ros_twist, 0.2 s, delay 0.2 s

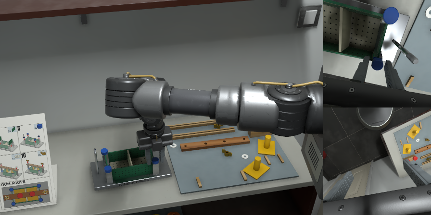R 381 -62 450, 0 0 -100, 0 100 0, 110. L 344 572 79, 1 0 -100, 26 -97 0, 34. Base. Camera -712 527 1066, 81 2 -59, 1 -100 -1

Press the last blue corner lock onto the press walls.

right_twist: {linear: {x: 0.000, y: 0.000, z: 0.000}, angular: {x: 0.00, y: 0.00, z: 0.00}}
right_gripper: {position: 0.110}
left_twist: {linear: {x: 0.001, y: 0.001, z: 0.039}, angular: {x: 0.00, y: 0.00, z: 0.00}}
left_gripper: {position: 0.000}
cmd_vel: {linear: {x: 0.000, y: 0.000}, angular: {z: 0.00}}
